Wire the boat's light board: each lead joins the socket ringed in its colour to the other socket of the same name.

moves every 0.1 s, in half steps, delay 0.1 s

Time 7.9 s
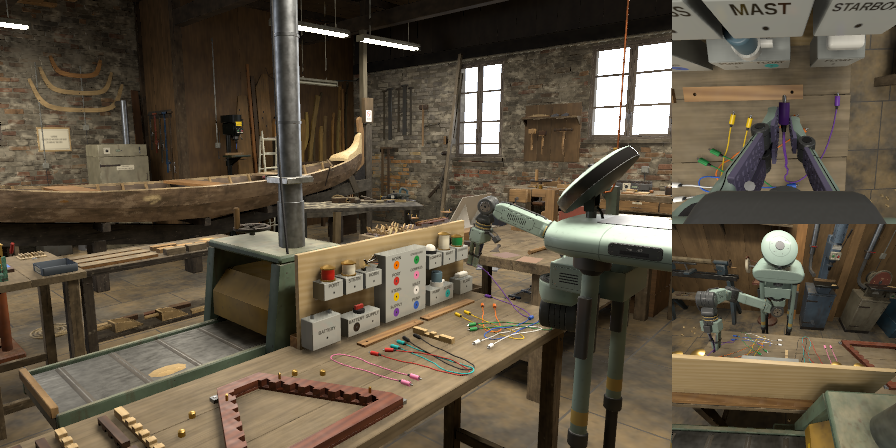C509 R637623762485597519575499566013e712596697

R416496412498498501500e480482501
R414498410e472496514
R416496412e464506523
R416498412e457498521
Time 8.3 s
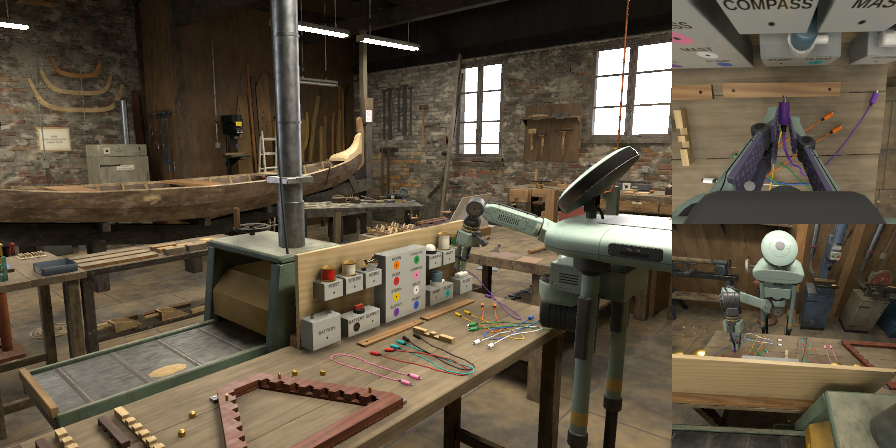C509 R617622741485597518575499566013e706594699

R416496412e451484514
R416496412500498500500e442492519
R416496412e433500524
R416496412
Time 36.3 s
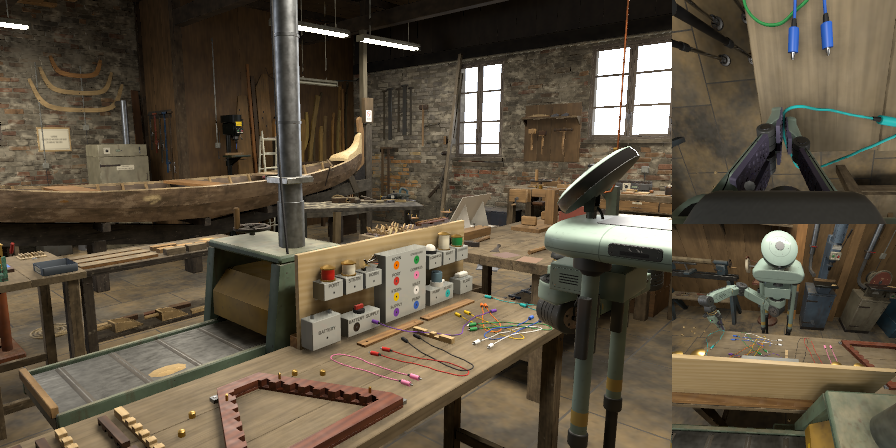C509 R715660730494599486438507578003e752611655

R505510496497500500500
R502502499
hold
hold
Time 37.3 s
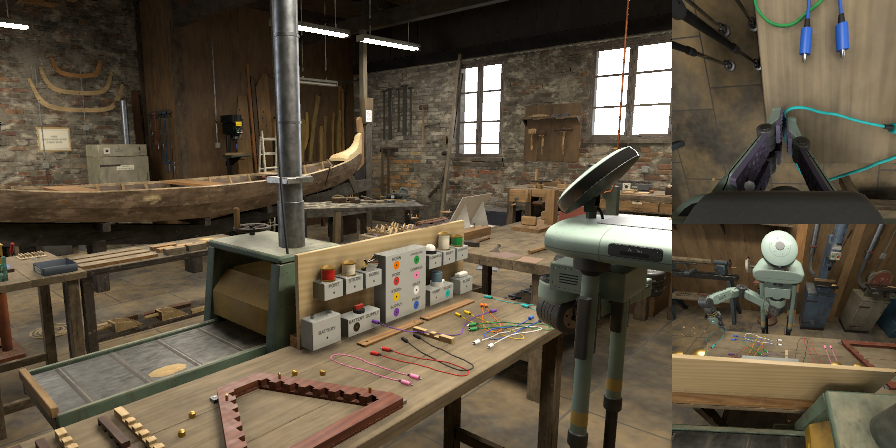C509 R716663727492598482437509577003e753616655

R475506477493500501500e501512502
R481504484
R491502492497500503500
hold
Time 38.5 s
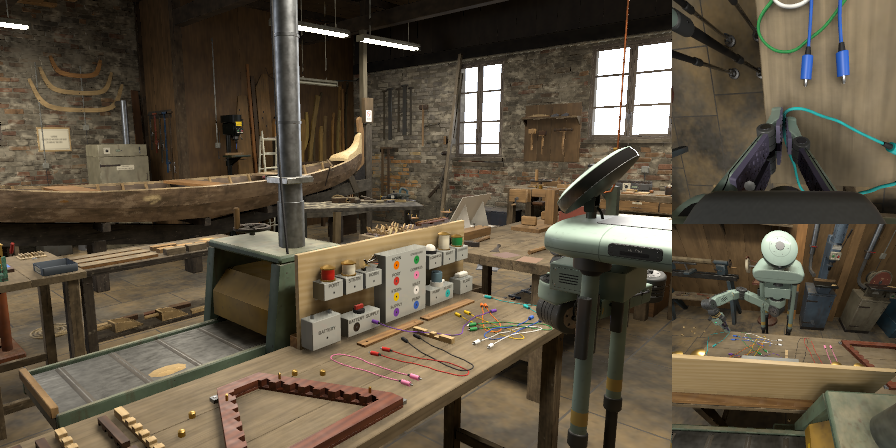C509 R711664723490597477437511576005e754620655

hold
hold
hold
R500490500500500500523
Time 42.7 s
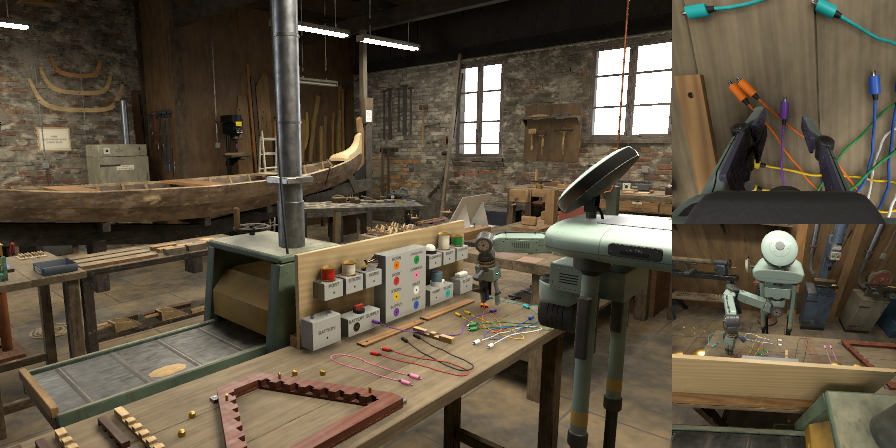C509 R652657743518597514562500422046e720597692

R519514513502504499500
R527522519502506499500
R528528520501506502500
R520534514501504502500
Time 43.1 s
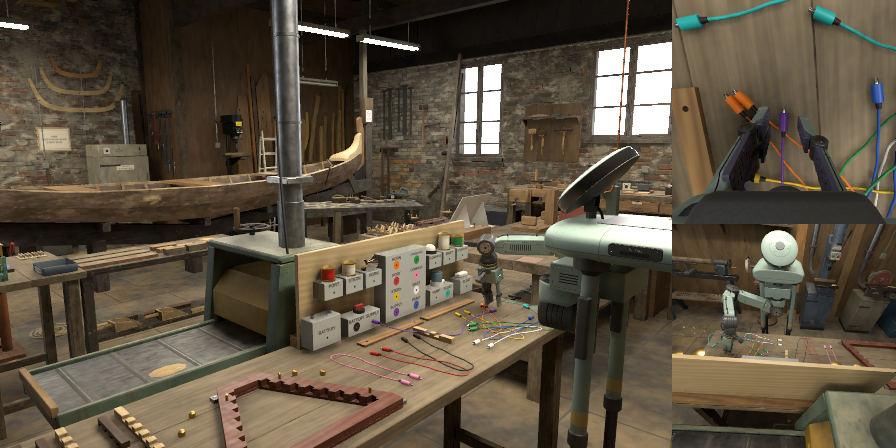C509 R656661746518597514559500419027e723600691

R508534506e504510502
R497524500
R492512494
R484506488
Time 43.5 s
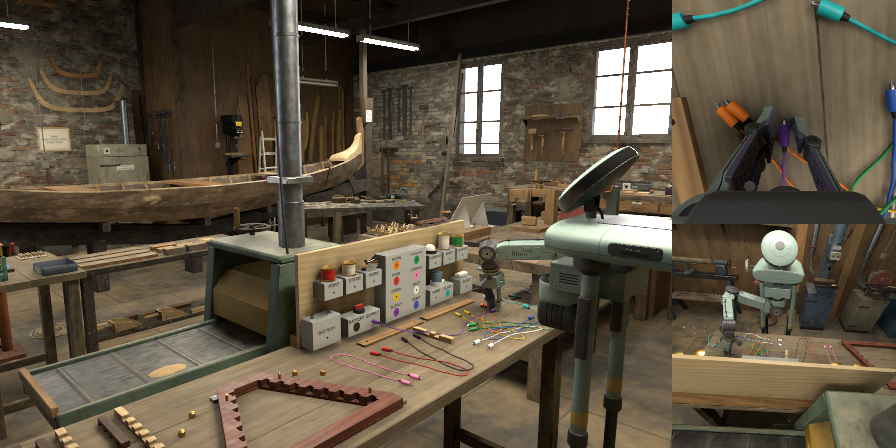C509 R657666747518597514558501419024e723601692

R476504481
R472504480
R472504480
R478504484
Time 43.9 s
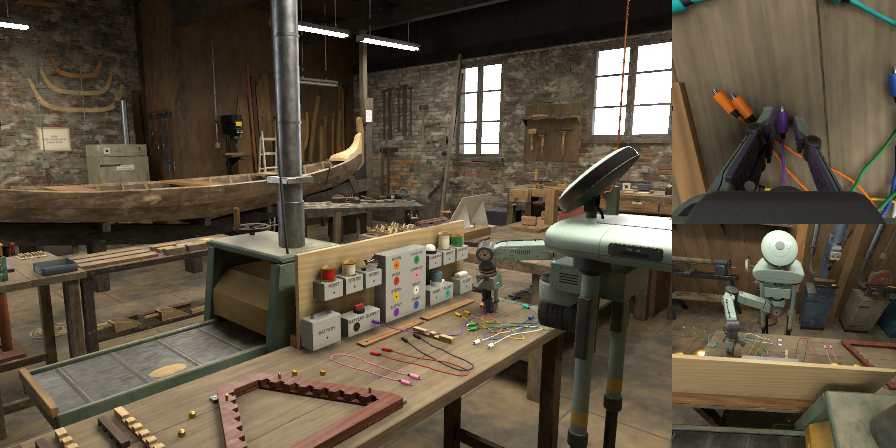C509 R652666743518597515558501419023e721601693

R485504489
R492504494
hold
R497504497
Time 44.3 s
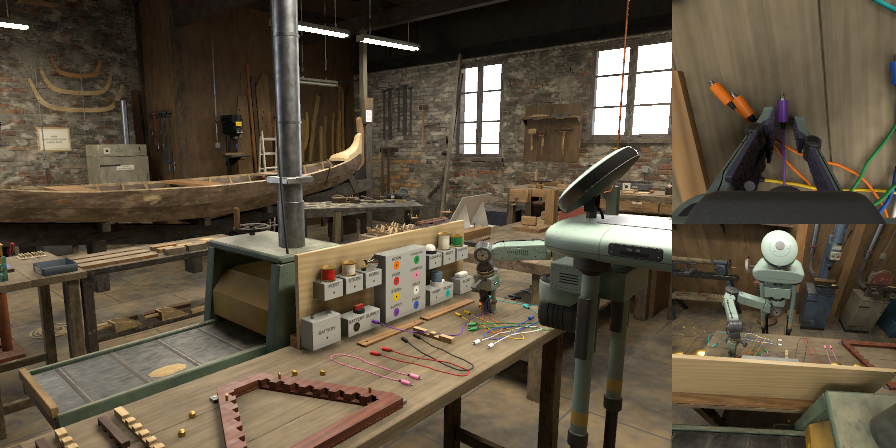C509 R651666742518597515558501419024e720601694

hold
hold
R501506502499498498500
R504508507499496498500
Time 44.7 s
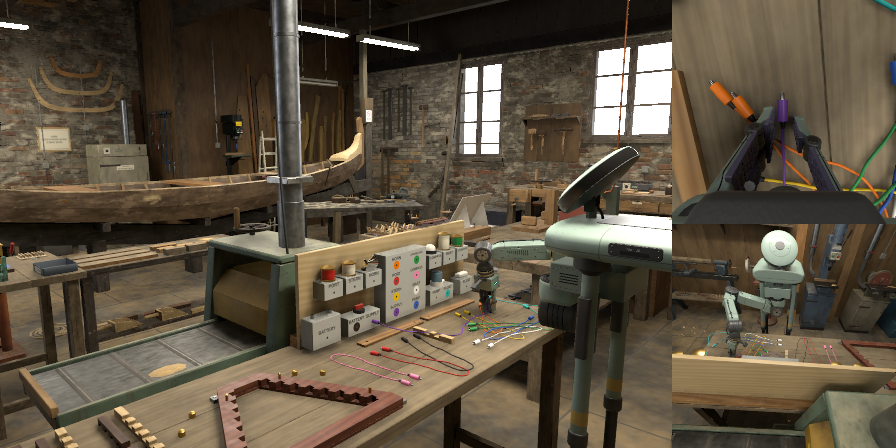C509 R650666742518597515559501419023e720601694

hold
R504508505499500498485
R504508502499500498500
hold
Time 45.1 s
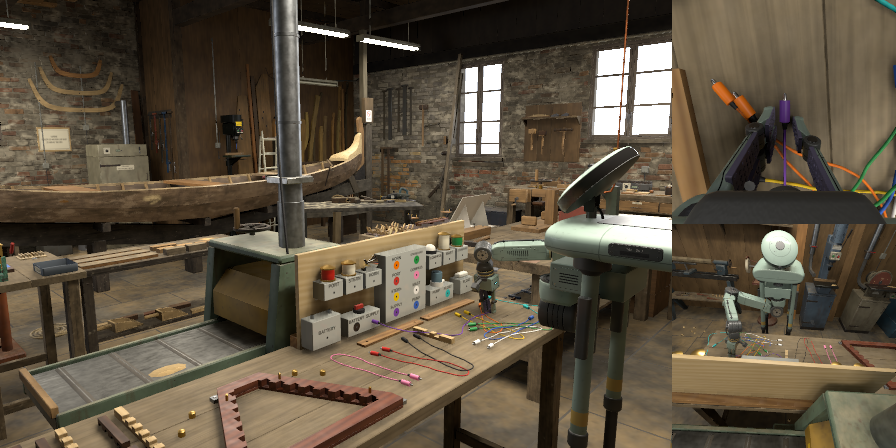C509 R650666743518597515560501420018e720601694

R506508500
hold
hold
R504508499499500498496
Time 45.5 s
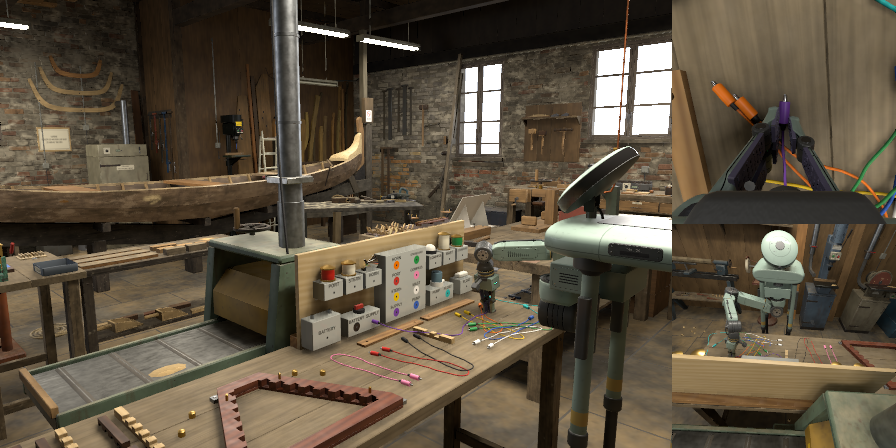C509 R651667743517597515560502420011e721602694

hold
hold
hold
hold
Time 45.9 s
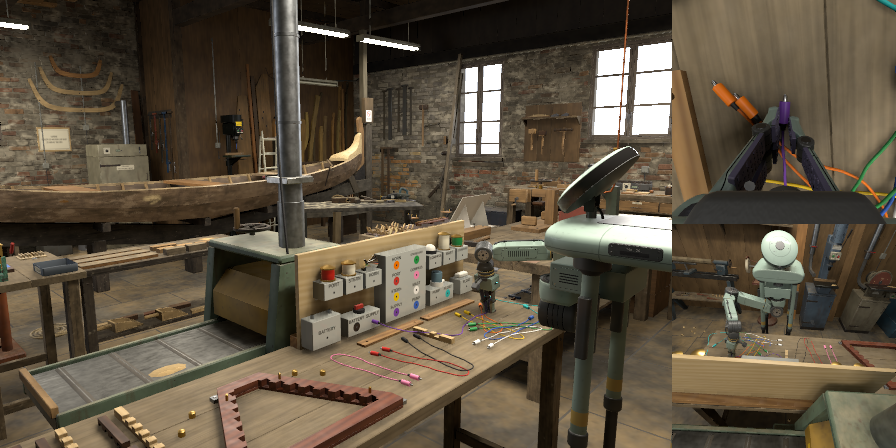C509 R651667743517597515560502420011e721602694

hold
hold
R506496500
R511488504
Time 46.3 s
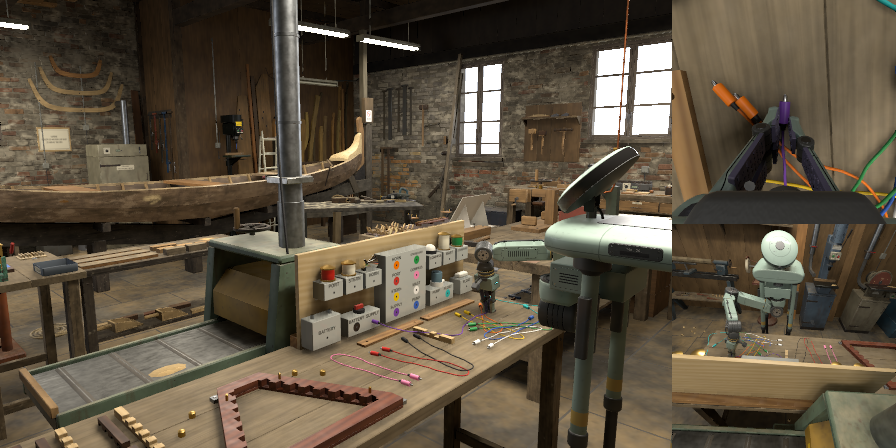C509 R651666743517597515560502420011e721602694

R519488513e502488493
R524494519
R526500520
R522506516
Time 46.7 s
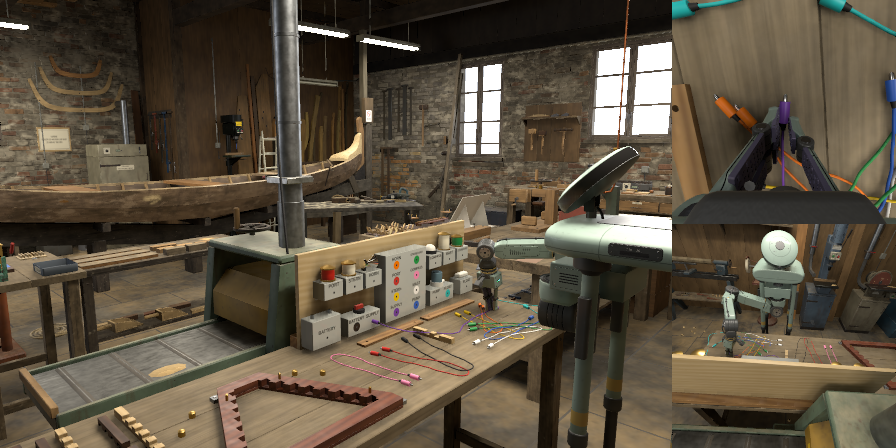C509 R655665746518597514560501420011e722600693

R512508508
R505510503
hold
R500502500499500498517
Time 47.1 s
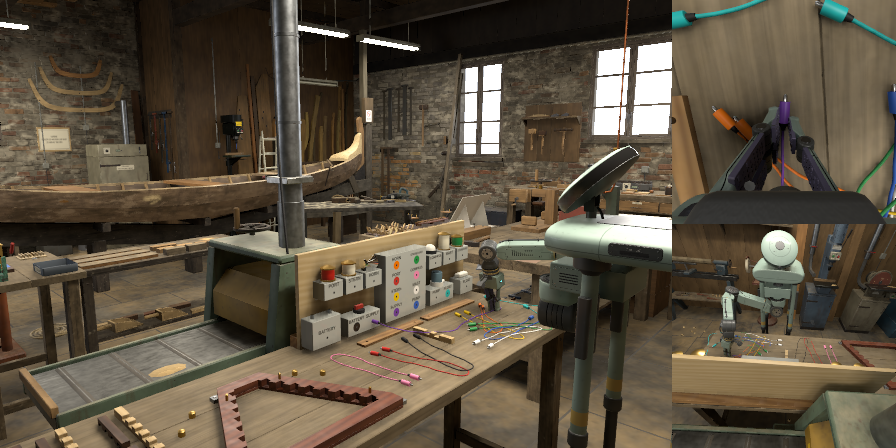C509 R657666748518597514560501420011e723602692

hold
hold
hold
hold
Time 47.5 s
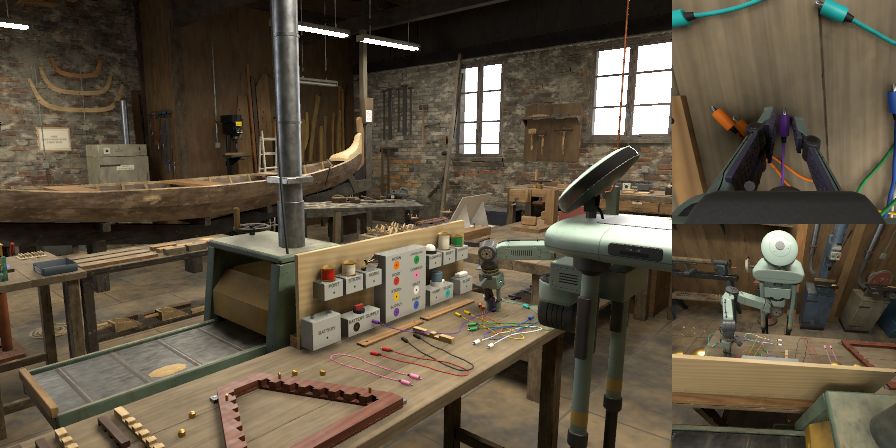C509 R657666748519597514560500420028e723602692

hold
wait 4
R493502495
R488504492500502500500
R484504488502504499500
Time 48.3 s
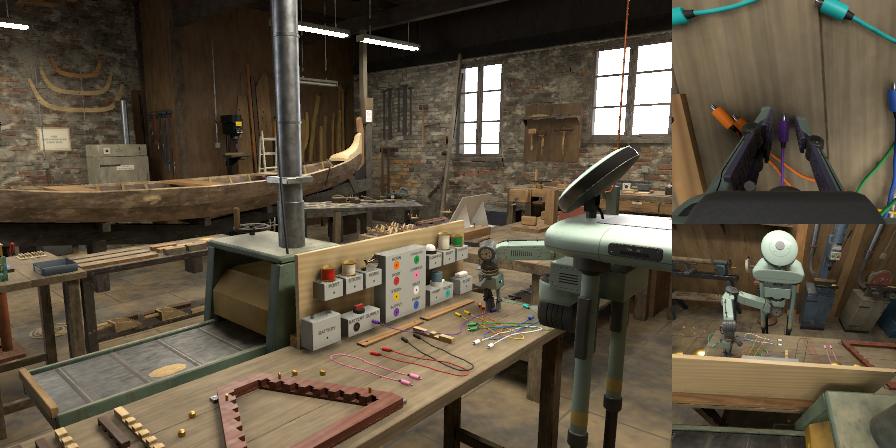C509 R656667747519597514560500420028e723602692

R484502488
R484502488500502500500
R485504489498502501500
R489504494
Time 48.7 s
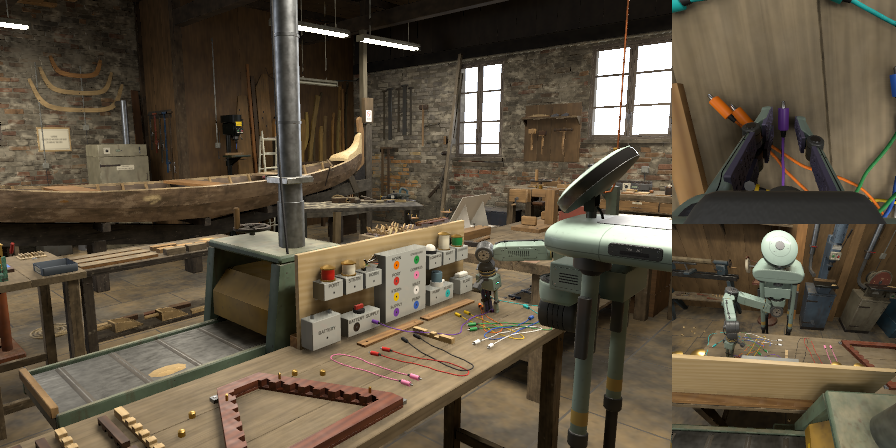C509 R653667744519597514557500418028e721602694

hold
R497504500500500500500
R499504498500500500480
hold
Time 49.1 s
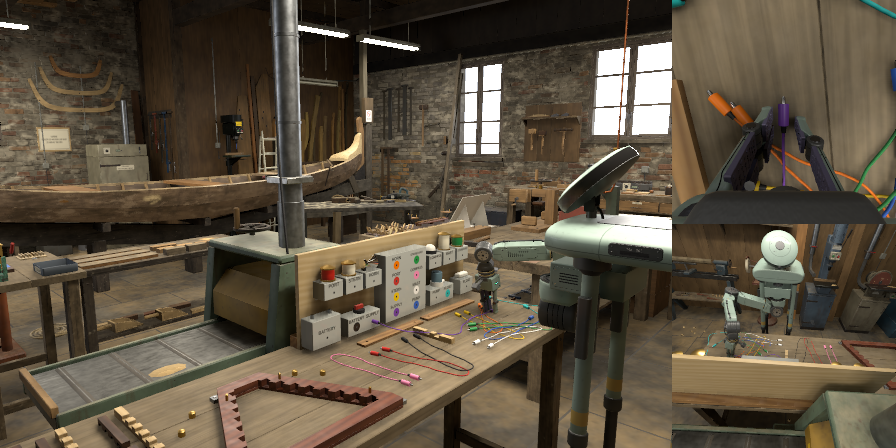C509 R652667744519597514557500418028e721602694

hold
R500504500
hold
hold
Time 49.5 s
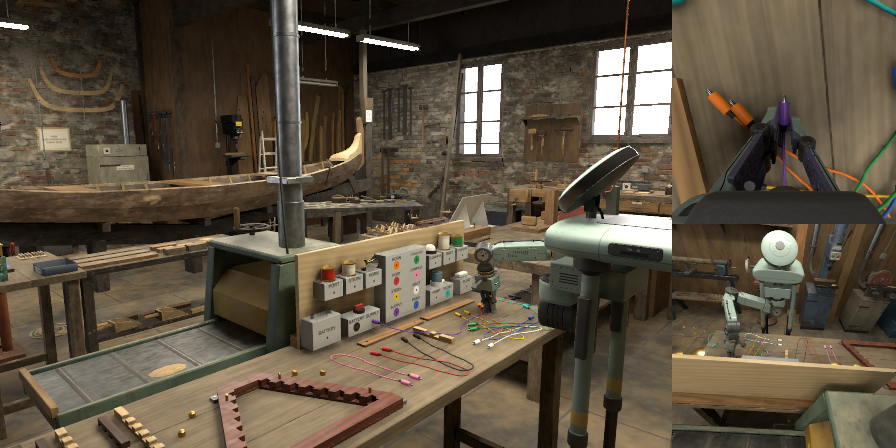C509 R652667744519597514557501418013e720602694

hold
hold
R501484502e500488494
R501460502e498476491
R500426500e495464485
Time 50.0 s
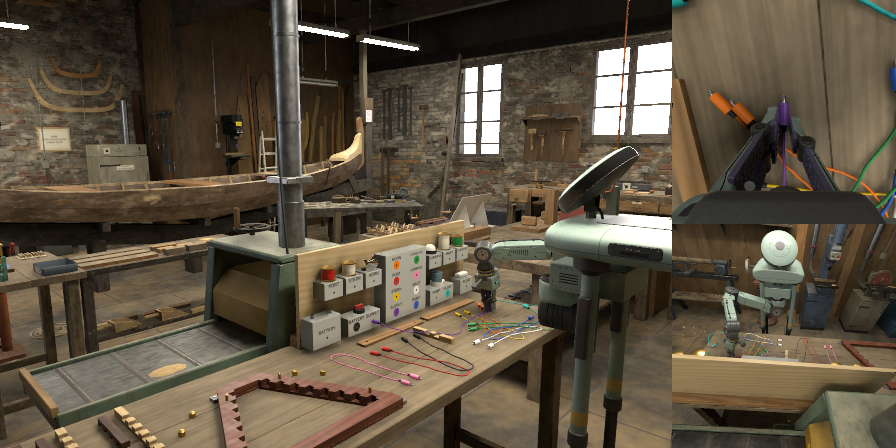C509 R652665744519597514557500418013e720601694

R499400498e495474491
R496386498e490482498
R492388497500498500500e484488506
R470408487500488500500e474484509
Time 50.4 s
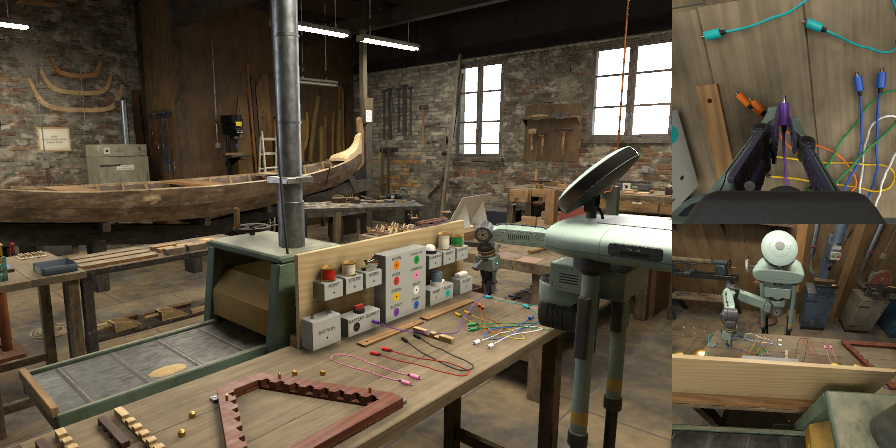C509 R651644744518597514558501418013e719595692

R446430475499476498500e466486516
R422458465500460497500e459484520
R404480456502446499500e454490524
R394492451500438500500e451498526
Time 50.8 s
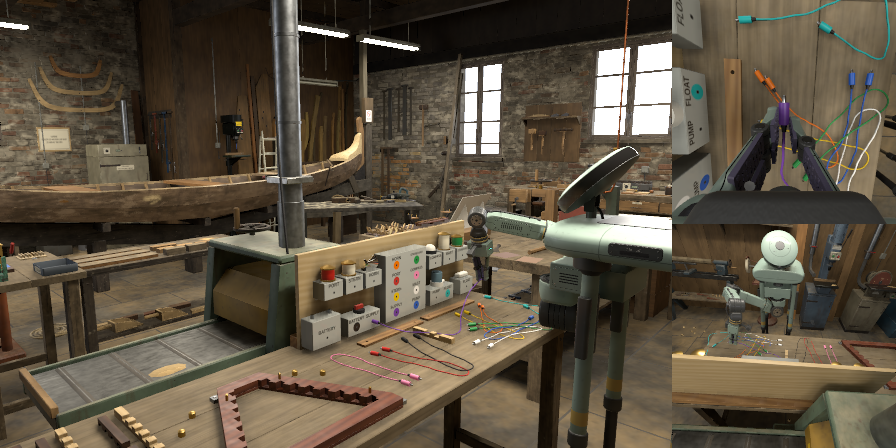C509 R636631737515597519578500437013e710592696

R393494450498434501500e447502527
R394494451498434501500e443504529
R394494451501434502500e440506528
R393494450501434502500e434508528
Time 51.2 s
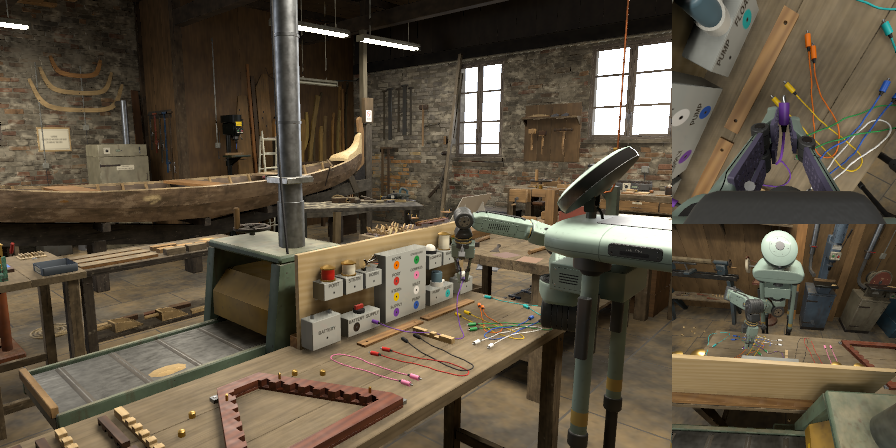C509 R616630728506597523597500474013e701592701

R392496448500434500500e430508526
R392494448498434501500e423508524
R394496451498434501500e425510520
R393506453501434502500
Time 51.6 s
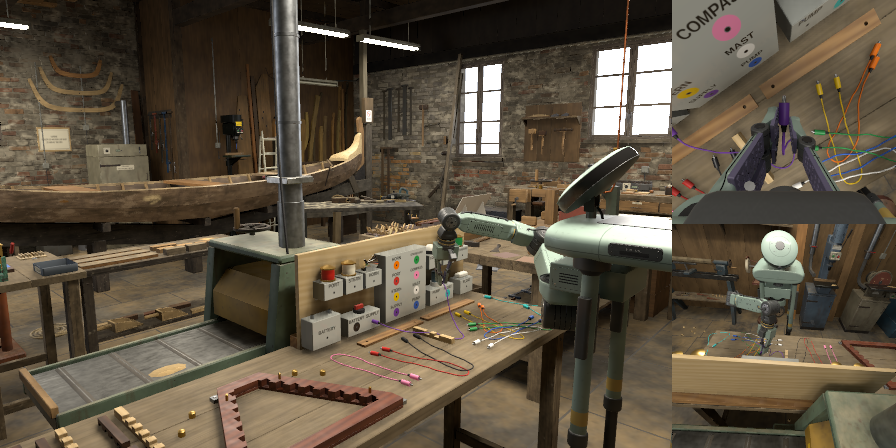C509 R591628715493597522596500529013e682594707

R394520457501438502500
R405542466501446502500
R418566479498456501500e442540516
R442584494498472501500e465544515
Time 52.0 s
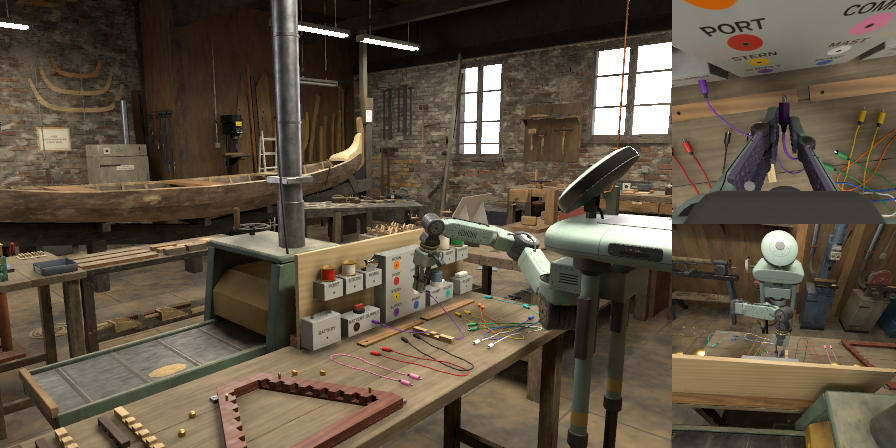C509 R572634708486597519579500561013e669598710

R464592507500486503500e483546514
R481588514
R488572513
R492550509
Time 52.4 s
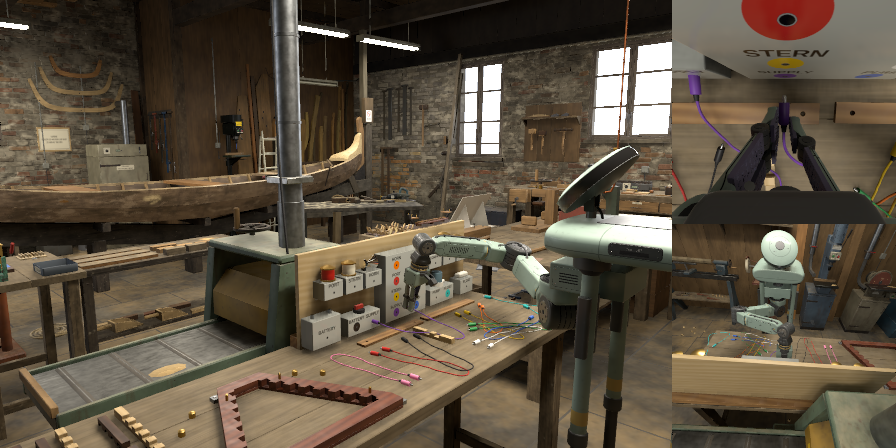C509 R565653710483597517573501568013e663607713

R497530505
R500514503
hold
hold
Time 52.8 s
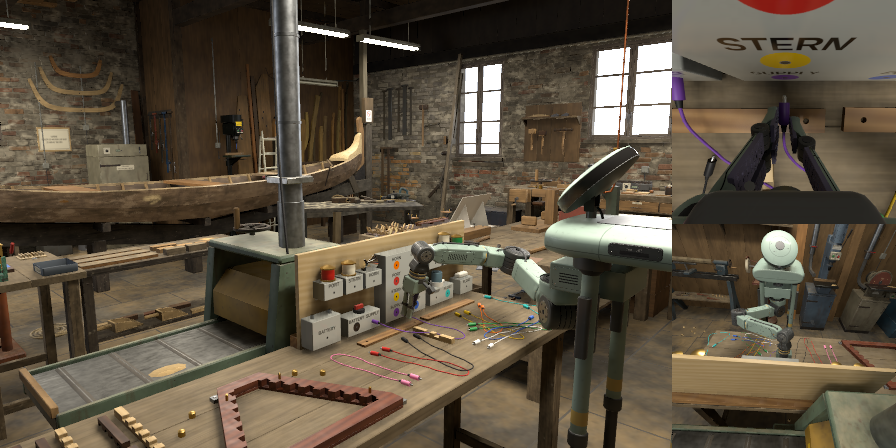C509 R564658711483597517573501568013e663612714

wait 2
R498500504502500499500
R494500508503498500500
R489500515503496500500
R486502517501496502500
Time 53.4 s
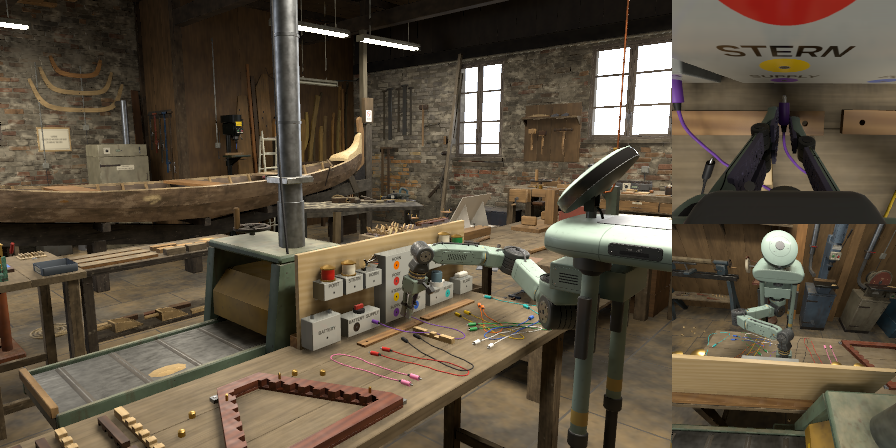C509 R563658712483597518573500569013e663612714

R488502516501496502500e493496498
R488500513
R489498512501500502500
R488500513
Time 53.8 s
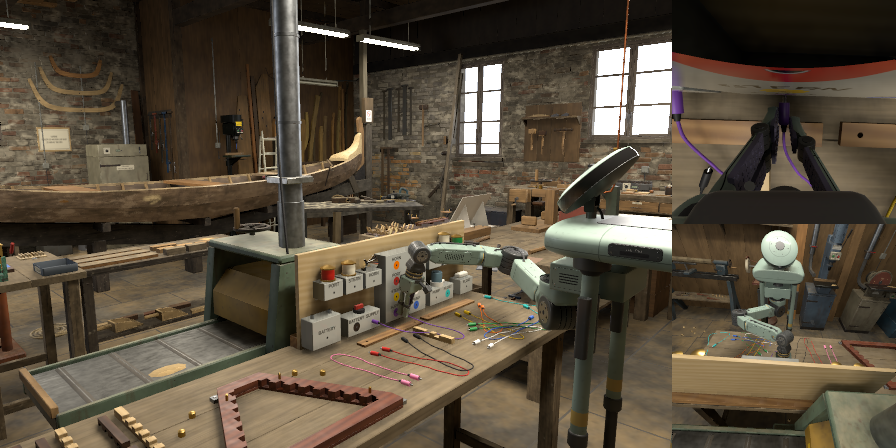C509 R561658715482597519571500570013e661611714

R489502518505500503500
R489502518508500506500
R487502519
R489502520
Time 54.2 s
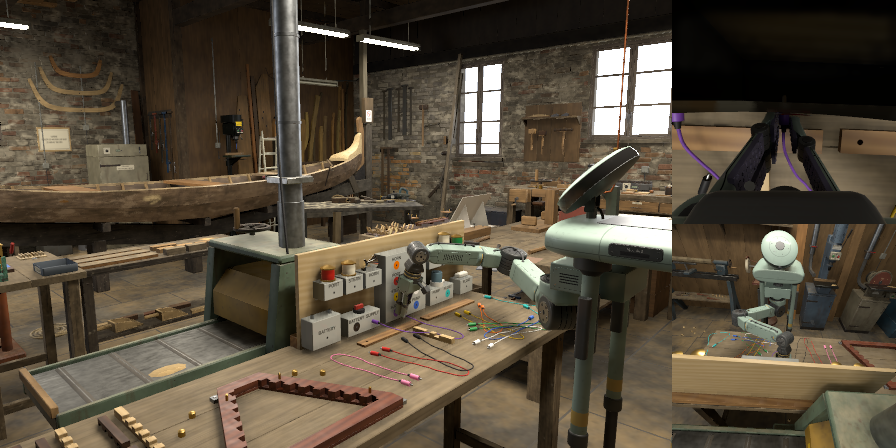C509 R559659716480596520571499571013e660612714

hold
hold
R498500510501502502500
R503500503499502498500
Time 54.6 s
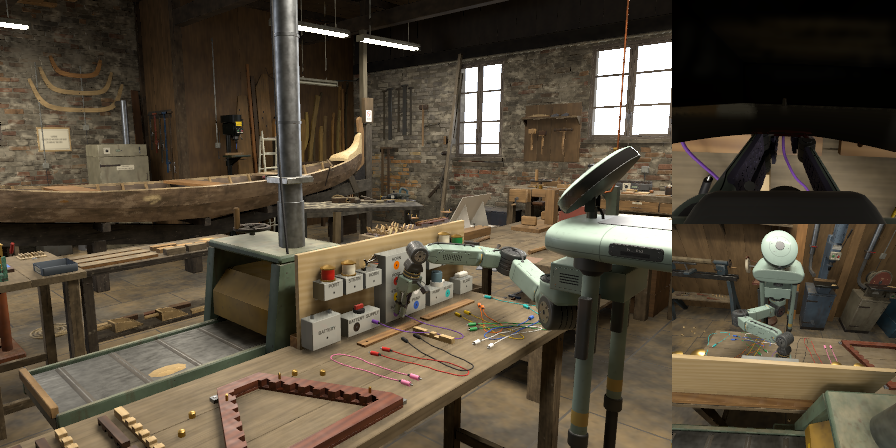C509 R558659717480596520571500571013e660612714

R503498500
R503500500500502497500
hold
hold
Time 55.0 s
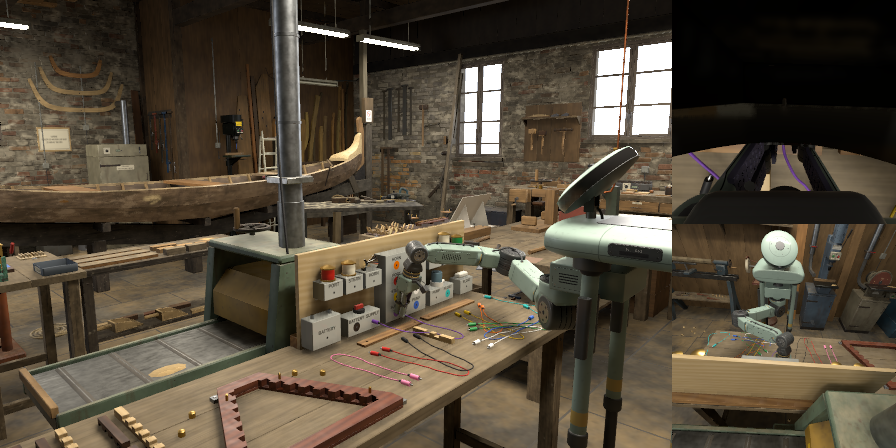C509 R558659717482596519571500570013e659612714

R504500502499500498510
R504500502499500498506
hold
hold
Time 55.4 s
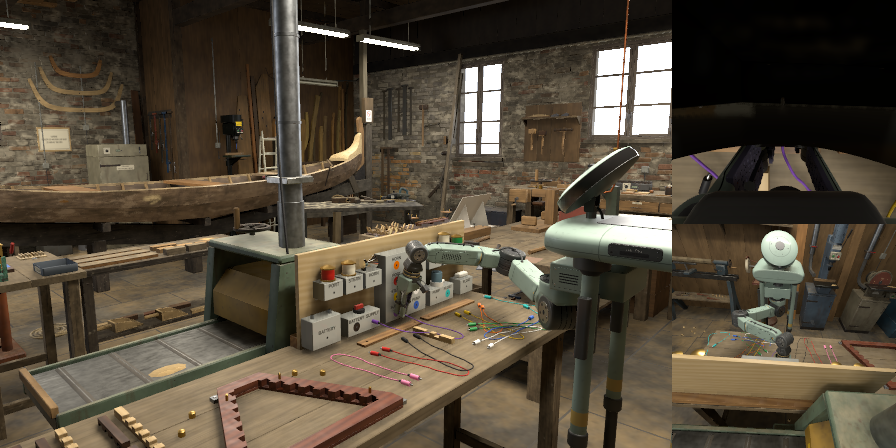C509 R559659717482597519571500571019e659612714

R500496500500500500526
R503482497
R508466491
R519464470500502500500e515474495
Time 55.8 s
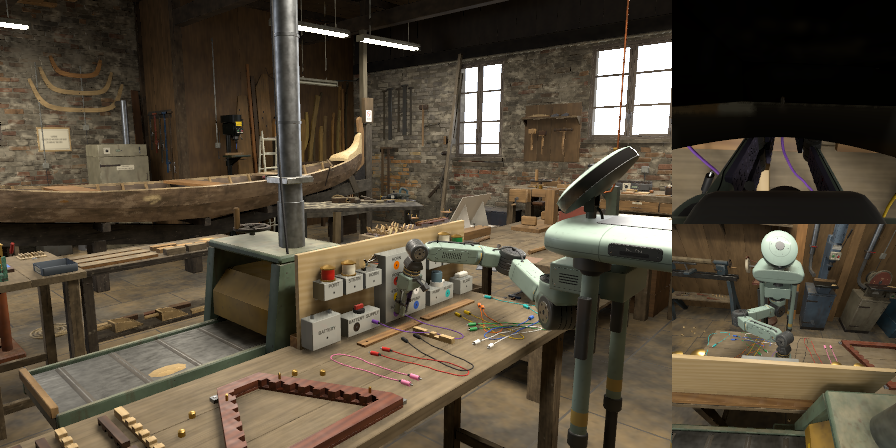C509 R560655716482597519571500571031e660611713

R529470448500506500500e519470494
R522480428500510500500
R508488414499516498500
R489494399497524497500
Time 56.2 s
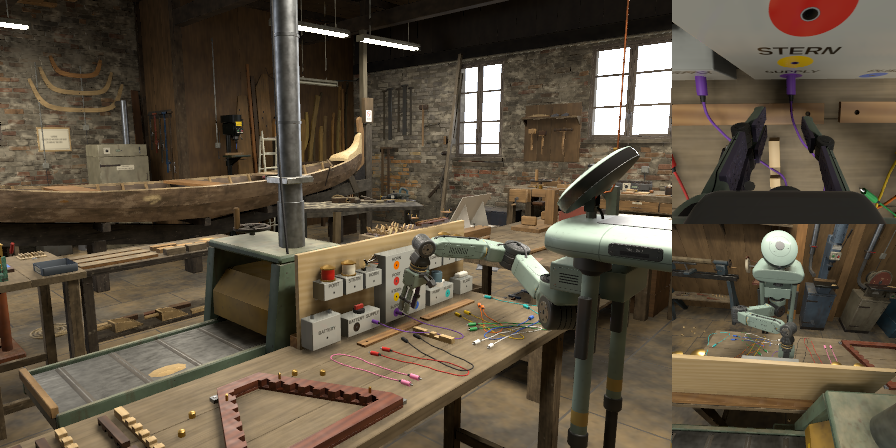C509 R564650703483597520576500565045e661606712

R478494389497528497500e435466480
R474500388497528497500e428468475
R475510392497526500500e427478474
R480526409497522500500e438494480
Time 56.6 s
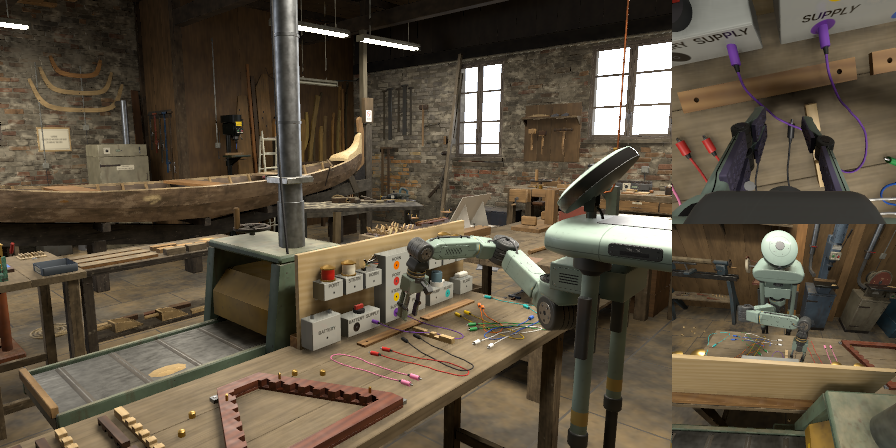C509 R560650682488597521586499551045e650600709

R485536437497516500500e454502487
R493534464497510500500
R497522484
R499510496
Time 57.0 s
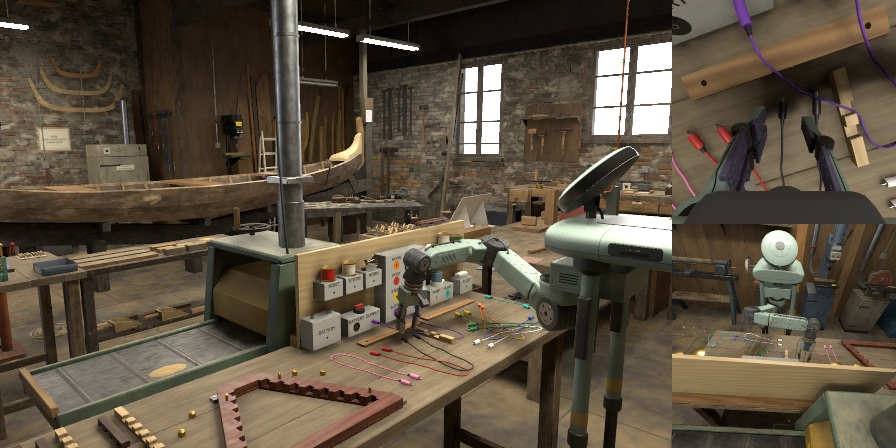C509 R557657670491597521591500541045e639600705

hold
hold
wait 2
R501500502500500500485
hold
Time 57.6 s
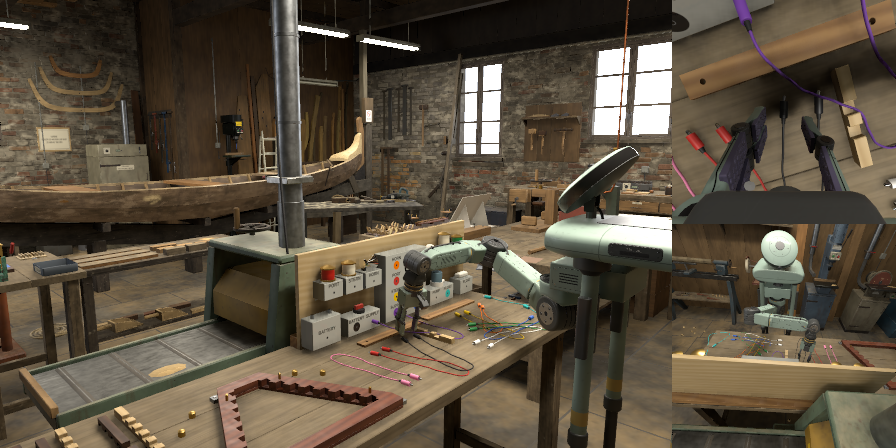C509 R557657670491597521591500541044e639601705

R500500500
hold
hold
hold
R500508500
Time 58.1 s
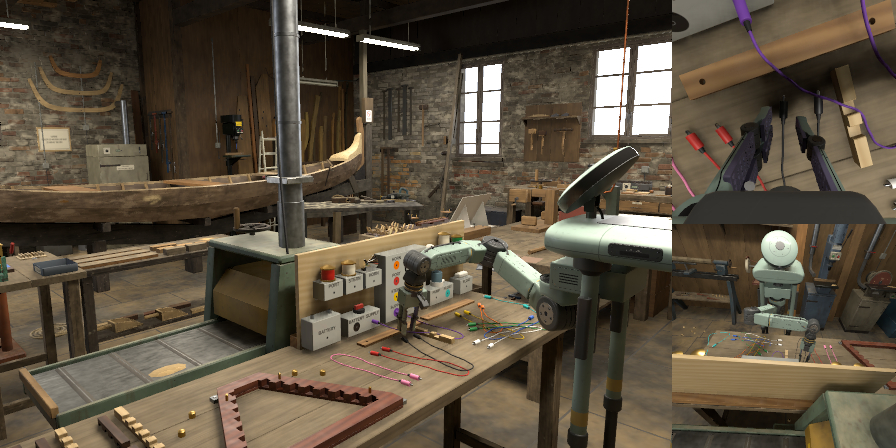C509 R557657670491597521591500541030e639601705

R498522501500502500500
R497534500500504500500
R499542498500504500500
R499538498
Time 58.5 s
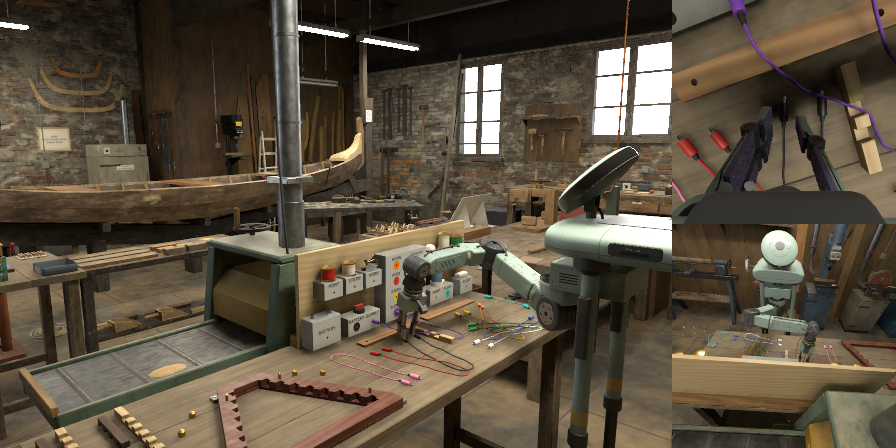C509 R556662670491597521592500540030e638603706

R500526500500502500500
R501512502
R500504500
hold
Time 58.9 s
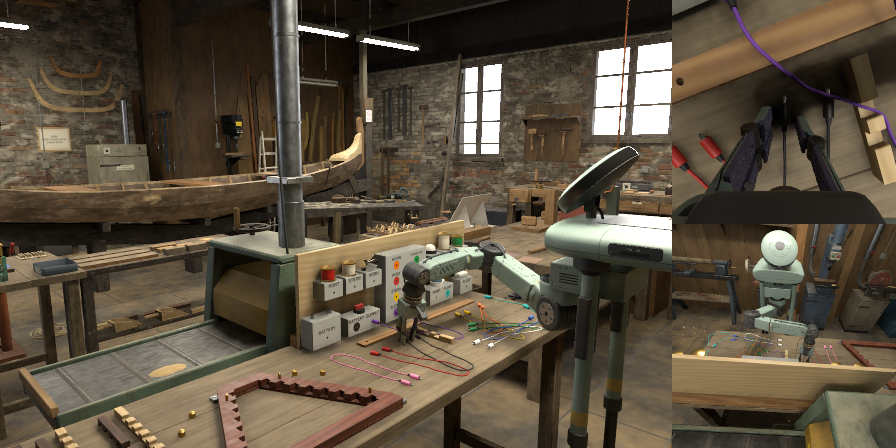C509 R556667670491597521592500539031e637605706

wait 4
R501502502500500500478
hold
hold
hold
